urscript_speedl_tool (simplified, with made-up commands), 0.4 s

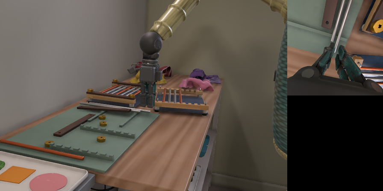R 30 305 1107, 0 100 0, 32 0 95, 14. Base. Camera 366, 1 24 97, 100 -5 0

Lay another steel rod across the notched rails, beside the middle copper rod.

speedl(in_tool([-0.011, 0.013, 0.053, 0.00, 0.00, 0.00]), a=5)
rq_move(223)
set_base([0.000, 0.000, 0.000])
